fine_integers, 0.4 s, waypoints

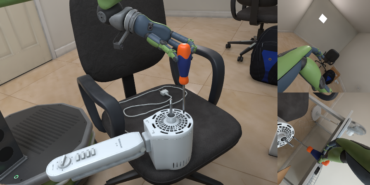R 52 -779 779, -65 -74 -17, 76 -61 -24, 20, tips 27 49 145, 24 87 145, 6 82 147. L 533 -87 1014, 38 -88 -27, -92 -36 -12, 118, tips 15 27 141, 23 -110 144, 6 -110 144. Camera -432 -980 987, 72 47 -52, 50 -86 -10
5214,-77865,77947,18376,11169,-17216,2049,2734,4901,14532,2367,8672,14535,569,8227,14660,53282,-8668,101424,16939,-12674,13898,11810,1511,2747,14094,2315,-11018,14383,612,-11026,14370

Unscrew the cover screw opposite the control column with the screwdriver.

6226,-77283,77402,21848,7676,-19294,559,2768,8859,13054,2309,6349,14177,603,6605,14209,53277,-8663,101403,16936,-12675,13893,11810,1511,2747,14094,2315,-11017,14383,612,-11026,14370
